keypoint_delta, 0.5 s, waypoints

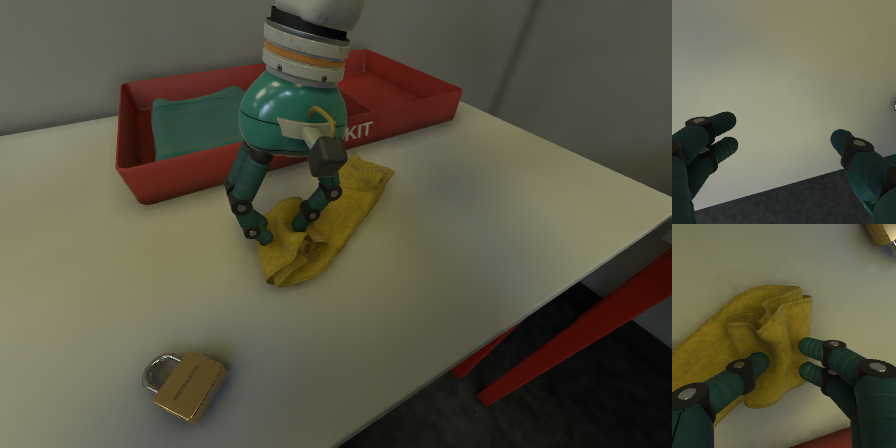R -59 209 211, -23 97 -10, -88 -25 -41, 24, tips 0 -21 145, 12 20 147, -12 20 147. L -371 60 20, -2 98 18, 99 -1 15, 78, tips 0 48 146, 12 -47 147, -12 -47 147. Base. Head -40 45. Camera 1047, 0 71 71, 100 0 0

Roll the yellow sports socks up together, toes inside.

R489500495527506514486498494t500486500i500509500m500509500 L500500500504500501495500499t500500500i500500500m500500500 B500500500
